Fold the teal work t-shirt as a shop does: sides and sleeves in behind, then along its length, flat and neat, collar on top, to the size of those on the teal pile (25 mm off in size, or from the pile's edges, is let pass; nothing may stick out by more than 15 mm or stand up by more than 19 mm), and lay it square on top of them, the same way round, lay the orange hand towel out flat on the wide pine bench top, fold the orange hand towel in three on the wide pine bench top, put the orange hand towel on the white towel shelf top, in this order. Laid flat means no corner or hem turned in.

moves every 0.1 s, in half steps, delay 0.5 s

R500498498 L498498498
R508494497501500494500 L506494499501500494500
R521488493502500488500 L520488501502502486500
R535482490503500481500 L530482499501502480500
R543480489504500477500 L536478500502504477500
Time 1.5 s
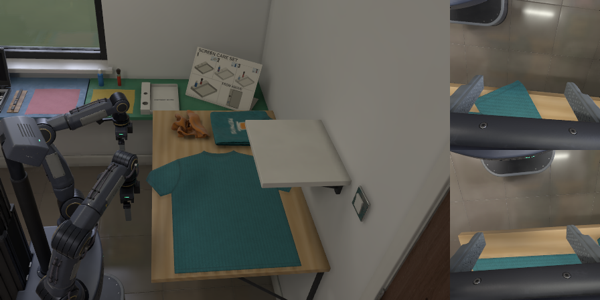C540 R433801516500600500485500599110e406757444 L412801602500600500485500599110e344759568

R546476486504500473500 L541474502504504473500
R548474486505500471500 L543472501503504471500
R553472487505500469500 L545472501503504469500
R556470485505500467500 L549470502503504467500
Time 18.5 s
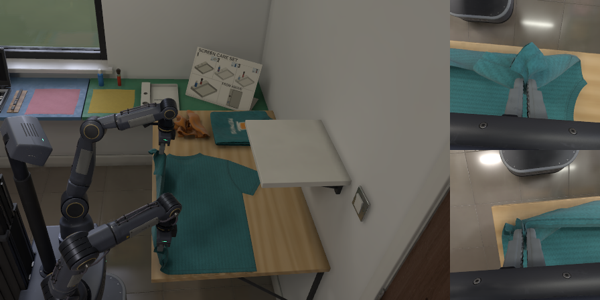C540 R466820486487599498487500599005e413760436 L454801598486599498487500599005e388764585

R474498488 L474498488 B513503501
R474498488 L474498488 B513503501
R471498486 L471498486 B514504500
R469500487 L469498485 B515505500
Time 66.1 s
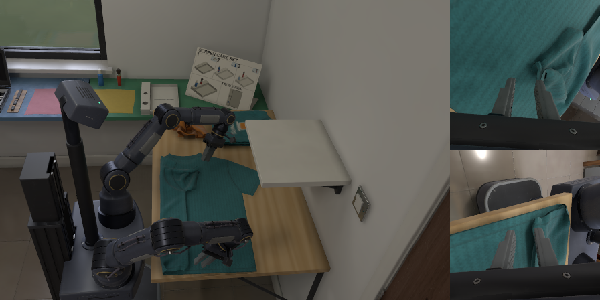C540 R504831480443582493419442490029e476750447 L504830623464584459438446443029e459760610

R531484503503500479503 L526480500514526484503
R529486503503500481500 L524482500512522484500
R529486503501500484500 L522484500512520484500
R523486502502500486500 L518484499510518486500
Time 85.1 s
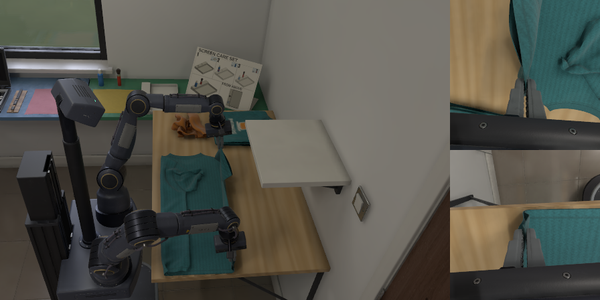C540 R533826482517599502402517488004e458742446 L519798609517599502402517487003e432738597

R521498503 L521498503 B489500500
R519498503 L518500501 B490500500
R514500502 L514498502 B491500500
R512498502 L512498502 B492500500
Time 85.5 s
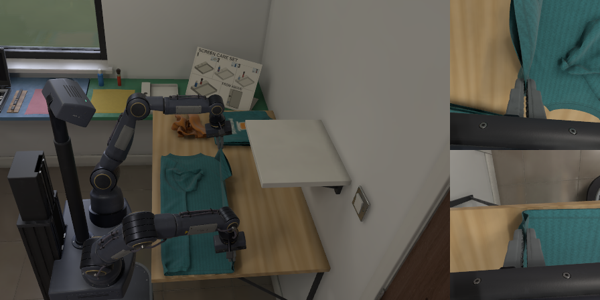C540 R533826482517599502402517488004e456744446 L519798609517599502402517487003e432741596

R508498501 L508496501 B494500500
R504498501 L504500501 B497500500
R502500500 L502500500
hold
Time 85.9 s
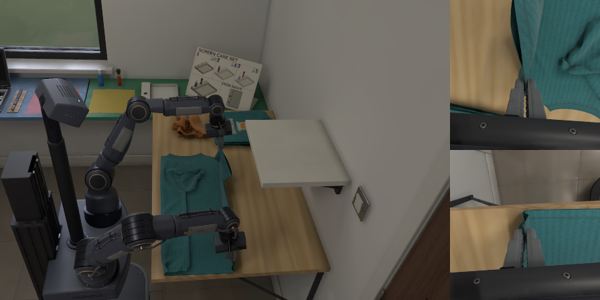C540 R533826482517599502402517488004e455746447 L519799609517599502402517487003e432743595

hold
hold
hold
hold
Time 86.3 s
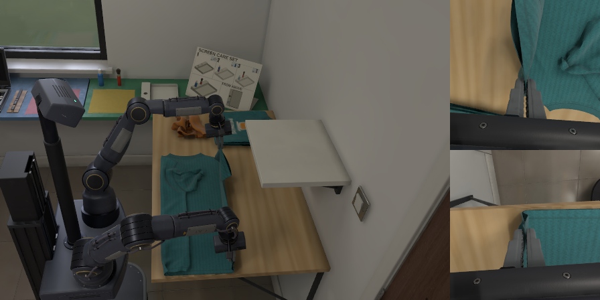C540 R533826482517599502402517488004e455747447 L519799610517599502402517487003e432745595

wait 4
R494500499499500496500 L486500498500500498500
R488500500501500494500 L471500497501500496500
R484500499501500492500 L463500496501500494500
R486502498501500492500 L463504494501500492500
R486502498502500489500 L461506494501500492500
R483502497502500489500 L457508495501500492500
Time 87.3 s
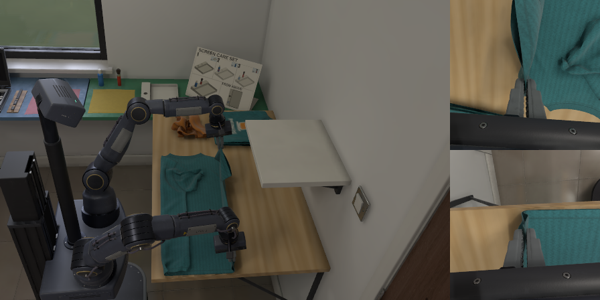C540 R533826482517598502402518488004e454747447 L519799609517599502402517487003e430744595

R483502497502500489500 L455510495503500491500
R484504499500500490500 L455512495503500491500
R483506497500500488500 L456514493501500492500
R484506499502500488500 L457516495501500492500
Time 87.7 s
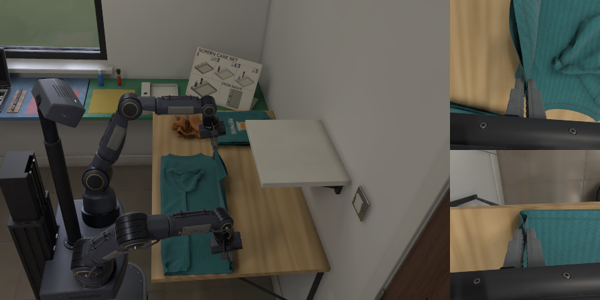C540 R530827482523597503404524488004e449744445 L511800608522597502403522487003e419739596

R484506499502500488500 L452522494501500492500
R485508496502500488500 L452528494500500490500
R485510496502500488500 L455532495500500490500
R483510497502500486500 L454536493501500492500
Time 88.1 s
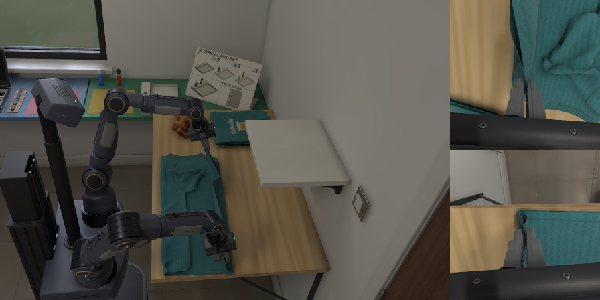C540 R527828481531595504406531488004e444741444 L502802607529596504405529487003e407735596

R486510498502500486500 L459540495501500492500
R488512498502500488500 L461540494503500491500
R490512500500500488500 L467538495501500492500
R489510498500500488500 L471536495501500494500
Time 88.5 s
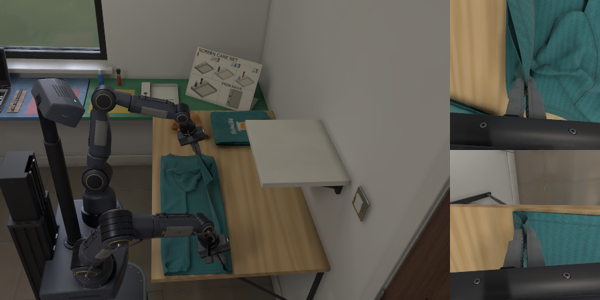C540 R524830481540591505409540489004e439739443 L492808606535593504407536488003e394734596

R490510500502500488500 L473538496501500494500
R491510497502500488500 L477536496501500494500
R494512499500500490500 L479534497
R494512499500500490500 L481532497501500496500
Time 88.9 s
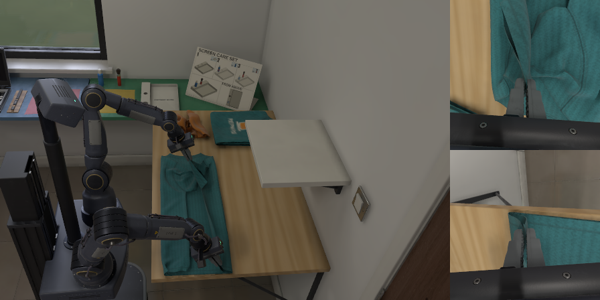C540 R521833480549587506414549489004e436738444 L484817605541591505410542488003e387734596

R494510499500500490500 L484530499501500494500
R494508499503500491500 L486530498
R496508499503500491500 L489528498499500496500
R496510499501500494500 L491524497
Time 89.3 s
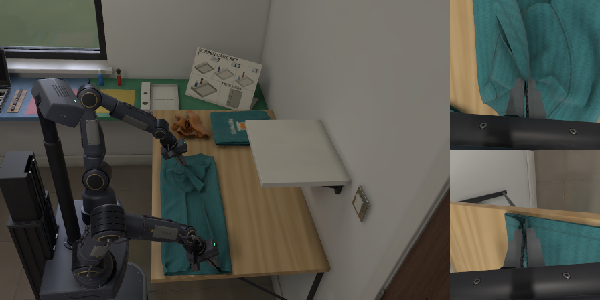C540 R519835480557582507419557490004e435737445 L478825604546589506412546488003e384734596

R498504500499500496500 L494512499502500498500
hold
R498498498
hold
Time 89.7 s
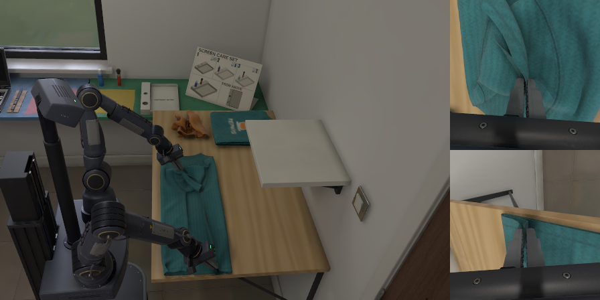C540 R518838480562578508422562490004e435736447 L476832604548587506413549488003e385734596

hold
hold
hold
L498504498500500498500
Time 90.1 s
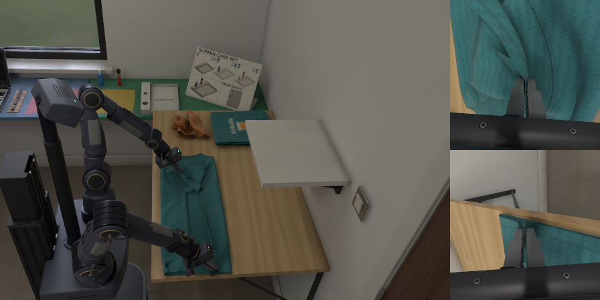C540 R518839480564577508424564490004e435736448 L475835604550587506414550489003e386734596

R498500500 L496510499499500496500
R498502500 L496514501501500496500
R498502498500500500514 L496512501501500496515
R496500499 L496506499
R494496499 L493500497
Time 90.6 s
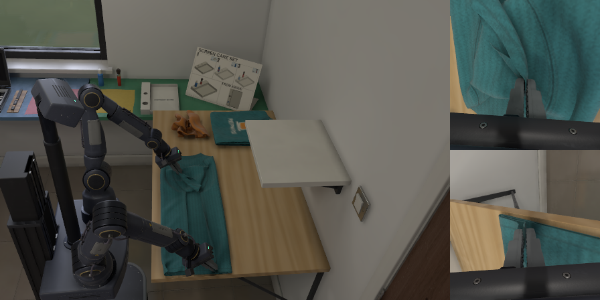C540 R518839480564577508424564490004e435736448 L475835604550586506414550489003e386734596

hold
R496498499 L496500499
R489500498501500504500 L489500498498500502500
R481500497499500508500 L479500497499500506500
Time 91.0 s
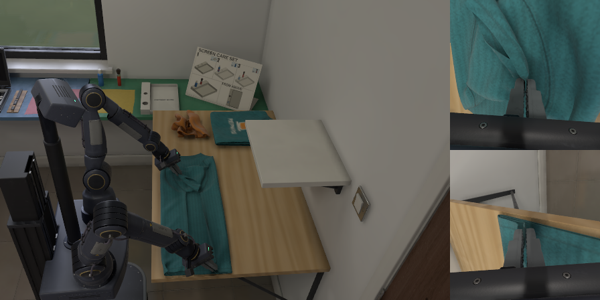C540 R518839480564577508424564490004e435736448 L474838604552585507416553489003e387734596

R477500496498500511500 L471498497499500508500
R475502496498500514500 L469500495499500508500
R473502496498500514500 L469500495499500508500
R473502496498500514500 L471500495498500511500
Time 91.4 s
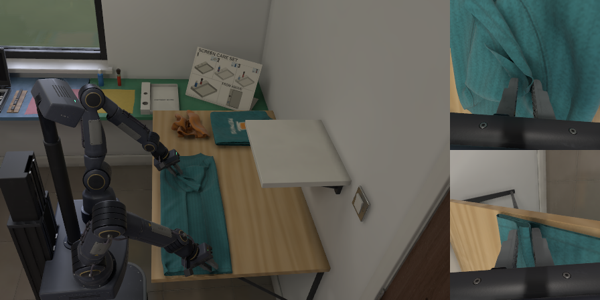C540 R517839480563577508423563490018e434736447 L473838603552585506415552489018e386734596

R475502498499500516500 L473500496498500512500
R479502497497500519500 L477498498498500512500
R482500499497500521500 L483498497498500512500
R486498498499500518505 L491496497498500512505
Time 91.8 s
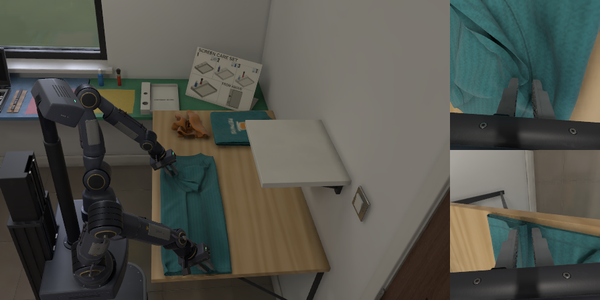C540 R512839479555583507418556490018e432735446 L467838603546588506412547488018e382734595

R491490497497500519500 L495490495498500514500
R492480499497500519508 L495482493498500514508
R492470499499500516500 L496472490498500514500
R494464499499500516510 L498468486498500512500
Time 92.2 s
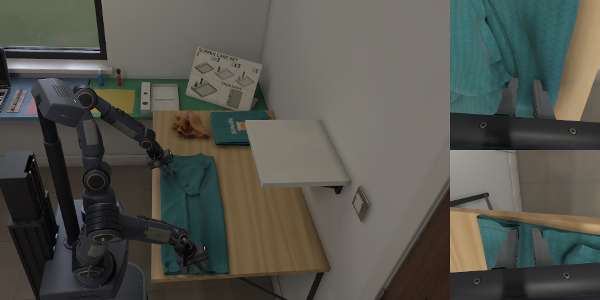C540 R507840479543590505411544489018e431736444 L462838602538592504408538488018e380734595

R494462499498500514500 L498466486500500512500
R494462501498500514500 L498466488500500510504
R494464499498500512500 L498468488498500511500
R496468499500500510500 L498472488497500509500
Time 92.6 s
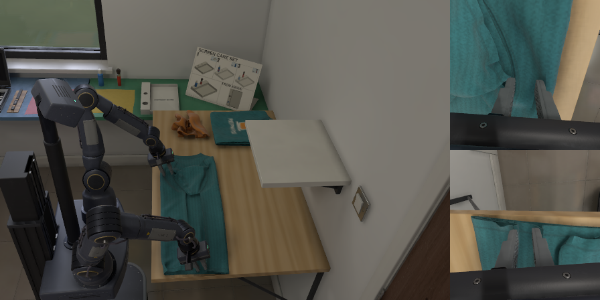C540 R505836479531595504406531488026e432736443 L461834600528596503405528487026e381734595

R498480498499500506500 L499484492
R498494498500500502503
R498498500500500500500 L498498500
hold
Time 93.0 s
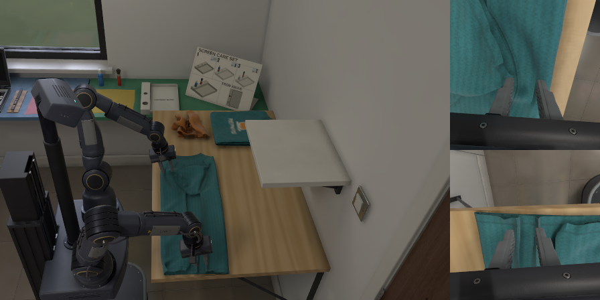C540 R505829479521598503403521488028e431736443 L461828598521598503403521487030e380734595

hold
hold
hold
hold
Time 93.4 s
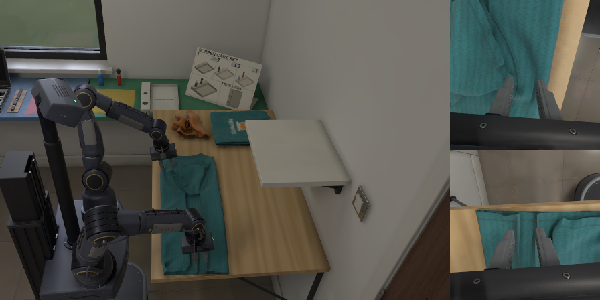C540 R504826478517598503402517488028e431736443 L461825597518598502402518487030e380734595

R498506500500500502500 L501504506501500504500
R500512500499500506497 L502510512499500506497
R502516502499500508500 L503512516499500508500
R502516502500500510500 L503512518500500510500
R502518502498500511500 L503514520500500510500
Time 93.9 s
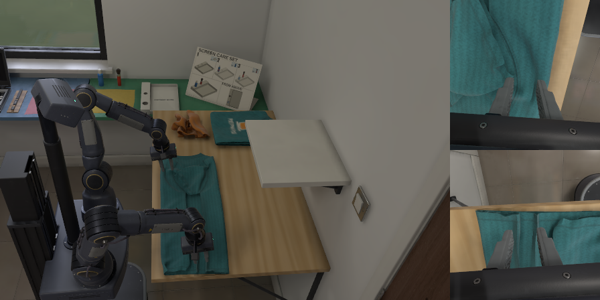C540 R504826478517598502402517488031e431736443 L461825597518598502402518487030e380734595

R500520502498500511500e527506514 L503516520498500511500
R500518502499500508500 L503514520498500511500
R502516502499500508500 L503514520500500510500
R502516500499500508500 L503512516499500508497
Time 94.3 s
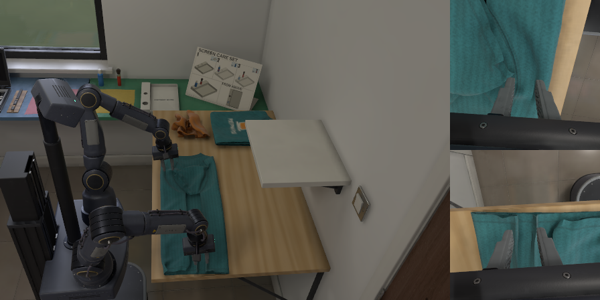C540 R505829479511599502401511488029e436738444 L462828600511599501401511487027e386734596

R502516500499500508500 L502514512499500506497
R500528500 L499528508501500504497
R498538500 L498544502
R498532500 L498536498
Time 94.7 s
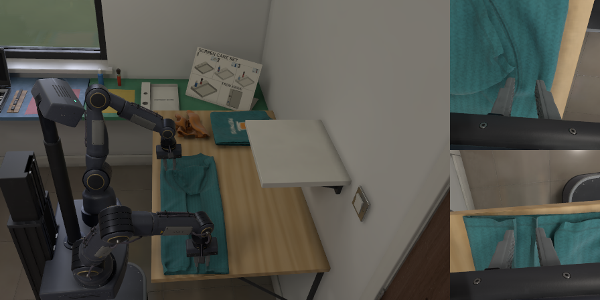C540 R506833479504600501401504487028e441739446 L463831605503600500401503487027e394734597

R498518498500500500497 L498518500
R498508498500500500496 L498506500
R498498500500500500508 L500496498
R497474507 L510468498
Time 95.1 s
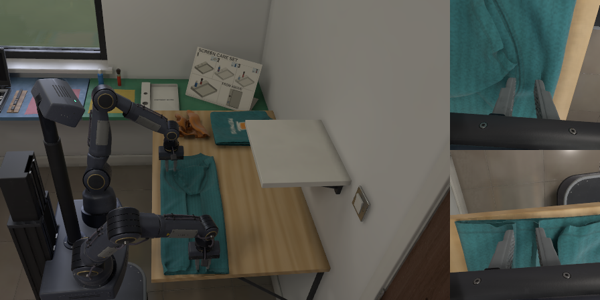C540 R506840479500600500401500487028e446741447 L464838607499600500401499487024e400735598

R495454517 L524446498
R493462542 L555460499
R491488560 L581490499
R494520550 L569522499
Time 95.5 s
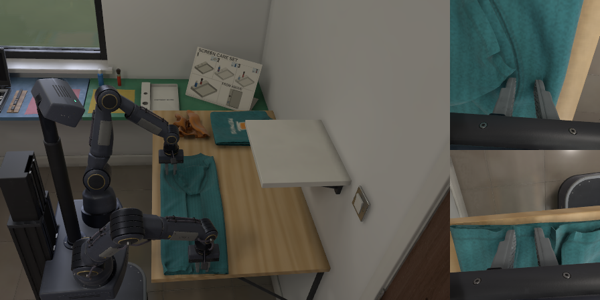C540 R506842479500600500401500487024e447742447 L464840607500600500401500487024e402735598

R494538527 L536538498
R495532509 L510532498
R496518501 L500520498500500498500
R498506498
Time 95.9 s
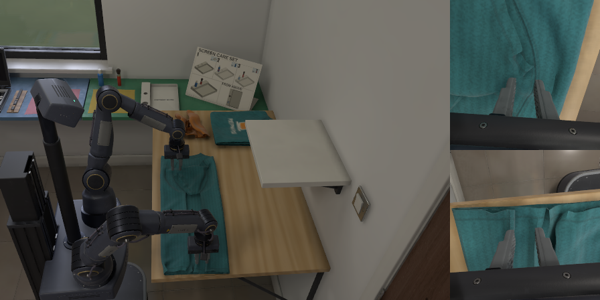C540 R505835488500600500401500488026e446741450 L475833606500600500401500487024e408736598

R498498498 L500496500
R491474497 L508470501
R481452497 L523450502
R460462492 L553462504
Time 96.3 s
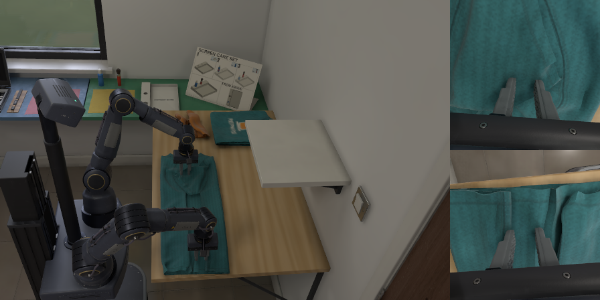C540 R504842491500600500401500487026e450742452 L480840606500600500401500487024e415738598

R439486488 L582490505
R431498487 L568522505
R433502487 L535538504
R450518490 L511532502
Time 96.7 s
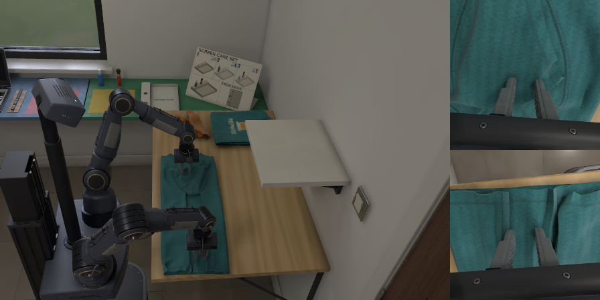C540 R503837491500600500401500487026e446741451 L483834607500600500401500487024e414738598

R471536495 L502518500
R488532498 L500508498
R496518499 L498498500
R498508498 L497472505
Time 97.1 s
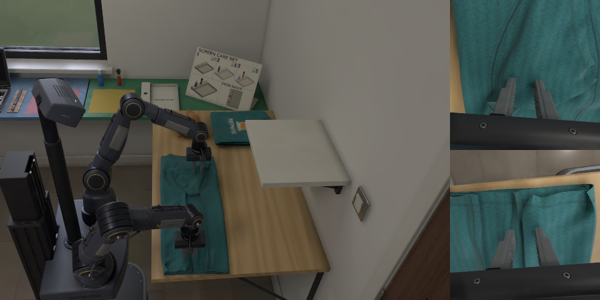C540 R489835488500600500401500487026e436737447 L496837608500600499401499487024e427743598

R498498498 L494452511
R497474492 L486464525
R493456485 L480490538
R485464468 L483522533
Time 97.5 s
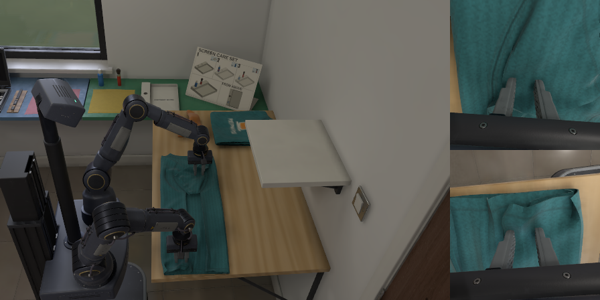C540 R485841488500600500401500487026e436737447 L496839608500600500401500487024e428744598

R479486455 L491542518
R484498464 L495532507
L496510501
hold
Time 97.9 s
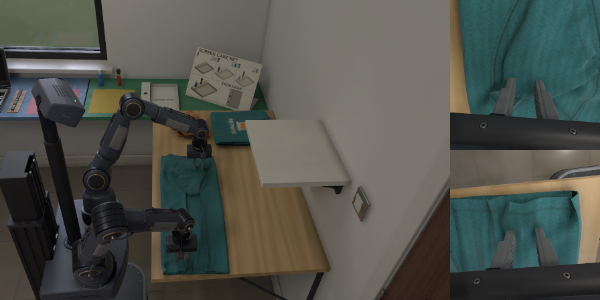C540 R485837486500600500401500487026e433736445 L494833613500600500401500487024e424742599

hold
R497520494 L498504500
R494538489 L498508500
R496532490 L500506500
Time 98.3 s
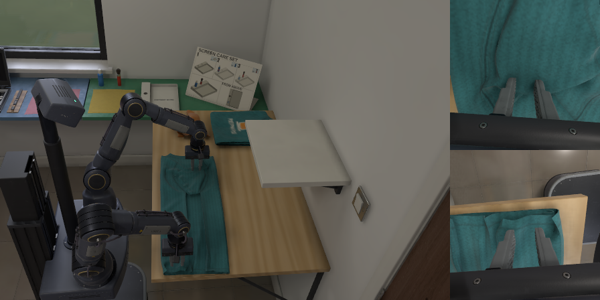C540 R482835480500600500401500487026e427735443 L493839615500600500401500487024e426743600

R497516496 L500496498
R498508500 L499468492
R498498500 L501446484
R498474498 L506458465
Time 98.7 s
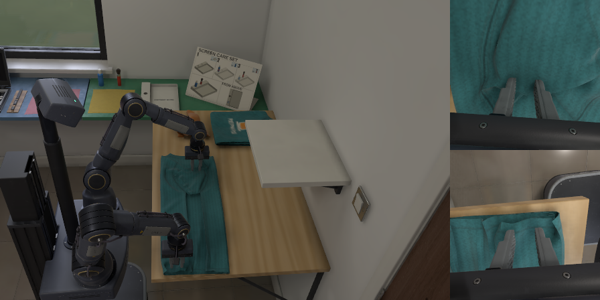C540 R482840479500600500401500487026e429735443 L493840615500600500401500487024e426744600

R498456500 L509484446
R495464509502500500500 L512496437
R493486517504500499500 L510502440
R492496524506500501500 L507522456
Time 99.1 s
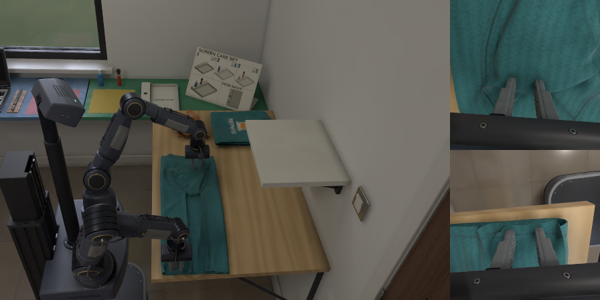C540 R482842478500600500401500487026e430736443 L493836614500600500401500487024e425743600

R490498526506500501497 L504538475
R490496526508500501500 L500534490
R490496528508500501495 L500518498
R489496530508500501500 L498506500
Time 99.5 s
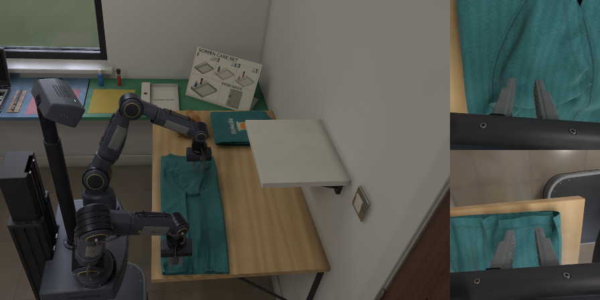C540 R481835480500600502401500488026e425735442 L496833602500600500401500487024e425741595

R487498532508500501500 L498498498
R487498532508500501500 L495472493
R487496534510500500500 L491450483
R487496534511500502497 L483460460
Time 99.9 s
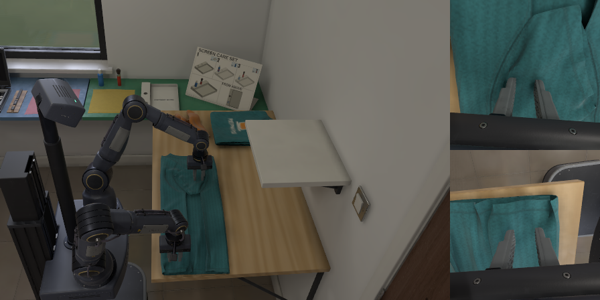C540 R479835486499600507401500488026e426735443 L497840598500600500401500487024e428742594

R485496535511500502494 L478490441
R486496537510500500500 L484522452
R486496539510500500500 L490540473
R486496539511500502500 L494534491
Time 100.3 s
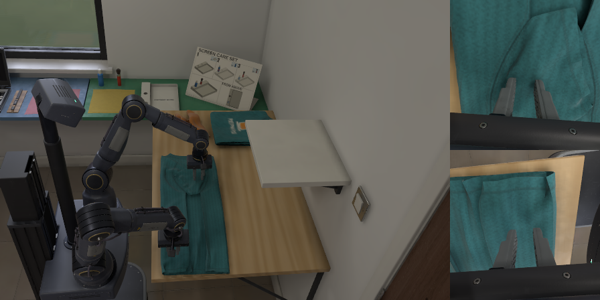C540 R477834493499599514401500488021e426734443 L496834597500600500401500487024e425741594

R486496539511500502496 L498518498
R484496539512500500500 L498506500
R486496539512500500500 L498496500
R486496539510500500500 L492470503
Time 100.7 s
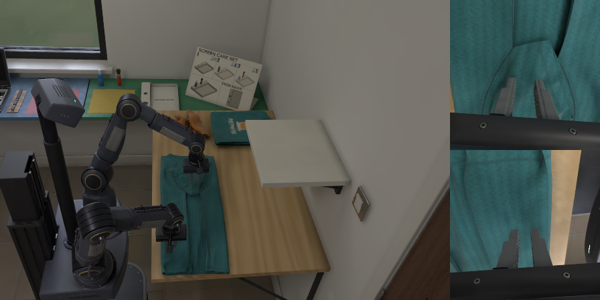C540 R474834502498598521401500488015e427735444 L493838587500600500401500487024e425739591

R486496539510500500500 L485448508
R484494537511500502500 L464460518
R486494537511500502497 L448486527
R487496534510500500500 L442498532
